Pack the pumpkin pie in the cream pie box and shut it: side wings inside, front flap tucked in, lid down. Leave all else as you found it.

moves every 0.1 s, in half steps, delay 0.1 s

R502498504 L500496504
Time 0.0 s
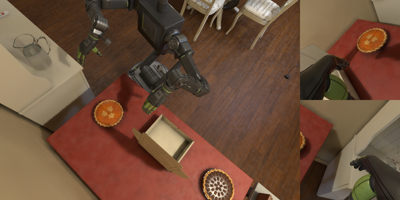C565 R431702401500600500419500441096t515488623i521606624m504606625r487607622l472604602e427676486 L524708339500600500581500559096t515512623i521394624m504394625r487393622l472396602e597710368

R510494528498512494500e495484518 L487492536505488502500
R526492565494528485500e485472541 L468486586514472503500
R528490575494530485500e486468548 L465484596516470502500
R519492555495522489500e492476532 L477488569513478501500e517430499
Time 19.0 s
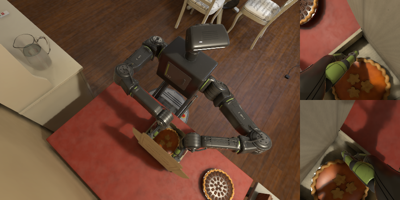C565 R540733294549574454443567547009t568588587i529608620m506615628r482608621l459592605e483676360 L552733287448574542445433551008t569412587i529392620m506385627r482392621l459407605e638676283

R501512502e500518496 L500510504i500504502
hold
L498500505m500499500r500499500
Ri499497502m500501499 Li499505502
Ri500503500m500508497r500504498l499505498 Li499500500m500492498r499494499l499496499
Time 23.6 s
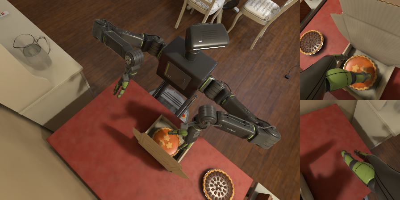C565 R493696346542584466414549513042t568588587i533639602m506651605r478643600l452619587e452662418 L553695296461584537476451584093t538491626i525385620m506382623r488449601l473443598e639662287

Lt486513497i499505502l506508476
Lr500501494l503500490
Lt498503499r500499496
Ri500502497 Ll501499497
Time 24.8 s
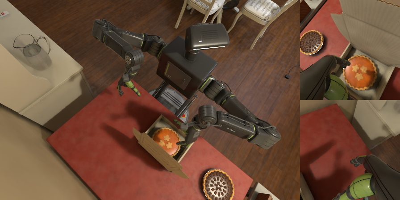C565 R493696346542584466414549513096t521495625i524609623m507609625r490541577l476540575e452662418 L553695296461584537476451584096t515512623i523395625m506394625r490460566l479461560e639662287

Rr500500497l501500495
Rl501500498
Rl501500498 B498502500
Rl500500498 B492508500
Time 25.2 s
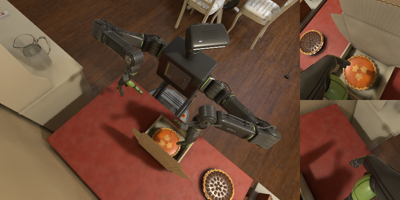C565 R493696346542584466414549513096t516488623i524606624m506606625r490540566l479539561e452662418 L553695296461584537476451584096t515512623i523395625m506394625r490460566l479461560e639662287

B482517499
B472527498
B464535498
R511496500 B460540498
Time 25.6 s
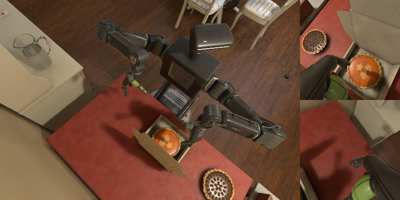C565 R501696347543584466414549513096t516488623i524606624m506606625r490540566l478539560e461662419 L562695297462584537476452584096t515512623i523395625m506394625r490460566l479461560e649662288

B457542497
B458541497
B460539498
B465534498
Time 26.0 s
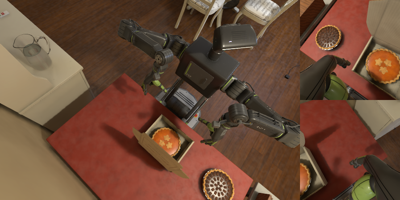C565 R531696350542584465414549514096t516488623i524606624m506606625r490540566l478539559e493662423 L591695300461584538477451584096t515512623i523395625m506394625r490460566l479461560e679662290

B473527498
B481518499
B491508500
hold
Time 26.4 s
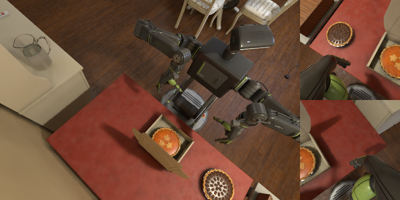C565 R546695352541584465414548514096t516488623i524606624m506606625r490540566l478539559e504662425 L606695301461584538477451584096t515512623i523395625m506394625r490460566l479461560e689662291

hold
hold
hold
hold
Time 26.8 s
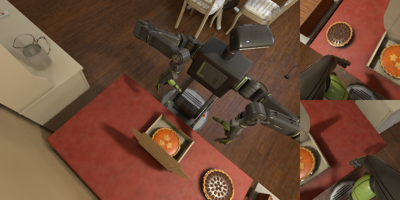C565 R544696352542584465414549514096t516488623i524606624m506606625r490540566l478539559e505662424 L604695301462584538477452584096t515512623i523395625m506394625r490460566l479461560e690662291

hold
hold
hold
hold
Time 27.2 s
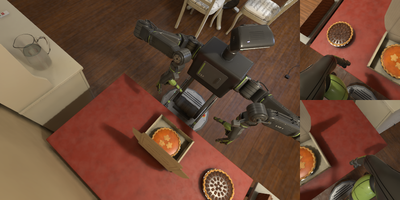C565 R545696352542584465414549514096t516488623i524606624m506606625r490540566l478539559e505662424 L605695301462584538477451584096t515512623i523395625m506394625r490460566l479461560e690662291

hold
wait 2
R496494495498498501500t499501500i500497501m500498500 L496494495498502501500t500498500i500502500m500502500
R468476462491488504500t499511501i500485501m500488500 L469478463495510509500t500483501i500512500m500513500
R441458423482478508500t500512501m500488500 L439460430489520516500i500511500
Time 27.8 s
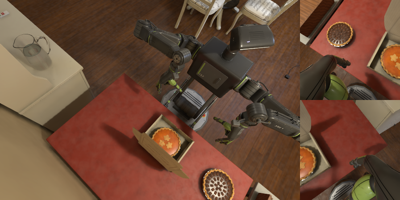C565 R545695351542584465414549514096t515488623i524606624m506606625r490540566l478539559e505662424 L605695300462584538478452585096t515511623i523397625m506394625r490460566l479461560e690662291

R430452408480472509500t500514501i500489500m500488500 L427452416486526519500t500486501i500508499m500512500
R431452410478472510500t500513500i500489500m500488500e501504478 L425452417487526521500t500487500i500510499m500512500e466494491
R436454417476472510500t500512500i500488500m500488500e502502480 L430454424487526521500t500486500i500512500m500512500e466494491
R442454421476472510500t500513500i500489500m500488500 L435456430485526522500t500488500i500512500m500512500e463498490
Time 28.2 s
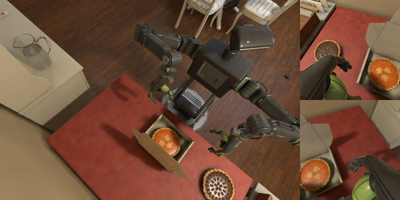C565 R529685331544581462410542487064t515507625i524585626m506587625r490540566l478539559e505664418 L588684282457581539502458591061t515489624i523414625m506413625r490460566l479461560e681661288

R448458426476472510500t500511500i500488500m500488500 L437458440485526522500t500490500i500512500m500512500e463502490
R453460431476474510500t500510500i500495500m500489500 L439460446485526522500t500497500i500507500e462500493
R456462434474474511500t500504500i500494500m500495500 L440462452485526522500t500494499m500503500r500500499l500500499e462504493
R460464439474474511500t500503500m500496500 L441464456485526522500t500498500i500504500m500504500r499500500l500500499
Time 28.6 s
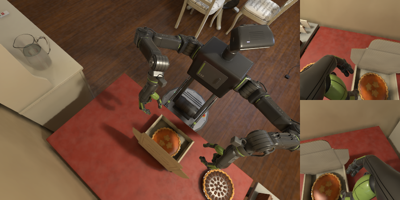C565 R519677316546578459412533465039t515519625i524573626m506574625r490540566l478539559e506665413 L576676270453579540523467591038t515479624i523426625m506426625r490460566l479461560e674661287

R462466442476474510500t500499500i500499500m500499500 L443466459485526522500t500493499i500505500m500505499r500500499
R465466445476474510500t501506499i499497499m500496499r500500499l501500499 L447468462485526522500t501481495i499511498m500511497r500500497l500500498
R471468447476472510500t500502500i500499500m500499500r500500499l501500500 L452470464485526522500t500497500i500502500m500502500r501500500l501500500
R473470448476472510500t500505499i500497499m500498499 L454470465487526521500t500507502i501497501m500497502r500500501
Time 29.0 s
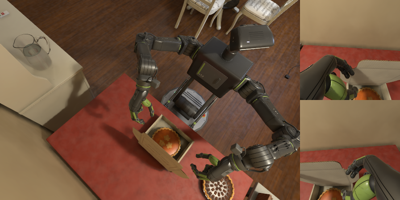C565 R510669302549575455421517441031t515524624i524570625m506569625r490540566l479539559e508667404 L562669259450575543548483586016t516465622i523435624m506435623r490460564l478461558e662663284

R477472453475474509500t500499500i500501500m500501500r500500501 L459472470487526521500i501495501m500495502l500500502
R481476462477476508500t500499500 L463476475487524521500l500500501
R490484478487486506500m500501501 L478486485492514512500
R498494494494496502500
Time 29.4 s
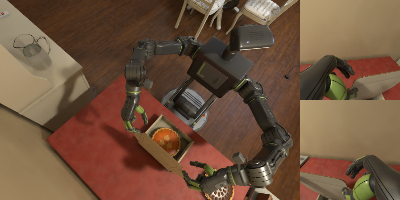C565 R505664292554571454434502425031t515524624i524570625m506570625r490540566l479539559e511669396 L553663253447571547565499576031t515476625i524430625m506430625r490460566l479461560e652666284

L502496504499500503500
hold
hold
hold
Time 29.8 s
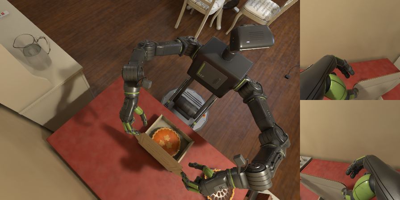C565 R505664292553571453434500425031t515524624i524570625m506570625r490540566l479539559e510669397 L553663253447571546566500576031t515476625i524430625m506430625r490460566l479461560e652666284

hold
R503498503 L502498504
hold
R503498501
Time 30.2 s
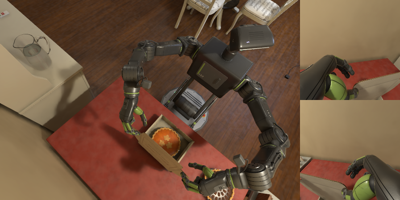C565 R505664291553571453434501425031t515524624i524570625m506570625r490540566l479539559e510669397 L553663253447571546566500576031t515476625i524430625m506430625r490460566l479461560e652666284

R501498502 L501498502
hold
hold
R514516492t500504500i500496500m500495500 L487514516t500493500i500505500m500505500
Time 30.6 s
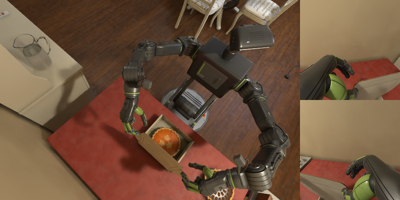C565 R505664291553571453434501425031t515524624i524570625m506570625r490540566l479539559e510669397 L553663252447571546565500576031t515476625i524430625m506430625r490460566l479461560e652666284

R527532482 L476532526
R531536480t500504500i500496500m500495500 L474536525t500493500i500505500m500505500e501508497
R525530483t500504500i500496500m500495500 L479528522500502500500t500494500i500505500m500505500e499508498
R518518490i500496500m500495500 L486514519t500495500i500505500m500505500e497506499
